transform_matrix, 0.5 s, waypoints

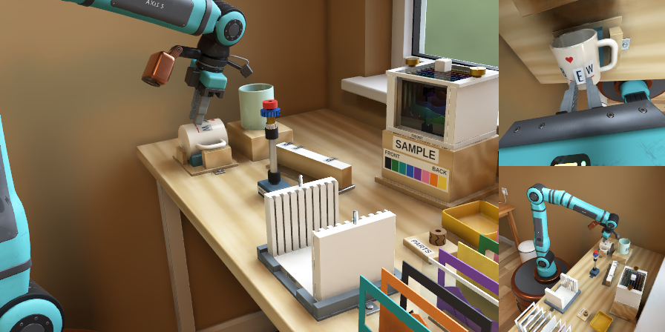R 574 60 874, -19 30 -93, -35 -91 -22, 17. Base. Camera -186 -886 1214, 65 67 -36, 70 -71 -7
matrix: 0.916 -0.355 -0.186 0.574 -0.290 -0.908 0.304 0.060 -0.276 -0.224 -0.935 0.874; gripper: 0.017
base: 0.000 0.000 0.000

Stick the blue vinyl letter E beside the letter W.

matrix: 0.916 -0.357 -0.185 0.576 -0.292 -0.907 0.304 0.059 -0.276 -0.224 -0.935 0.872; gripper: 0.013
